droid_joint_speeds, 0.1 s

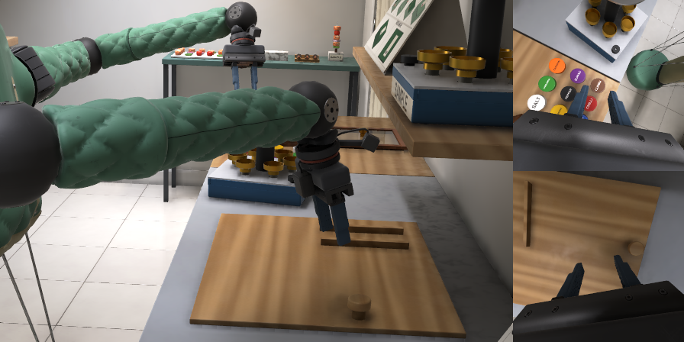R joints 105 56 -101 110 -90 75 -149, 781 -271 122, 24 10 -97, 39 -92 0, 56. L joints 123 95 -107 109 117 -91 -56, 571 599 198, 12 -47 -88, -97 -25 1, 37. Torso joints 529. Base. Camera 712 -1442 547, -5 96 -27, 100 6 3

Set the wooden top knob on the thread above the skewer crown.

[-0.12, 0.17, -0.05, -0.28, 0.08, -0.05, -0.48, 0.50, 0.00, 0.00, 0.00, 0.00, 0.00, 0.00, 0.00, 0.67, 0.003, 0.000, 0.000, 0.00]
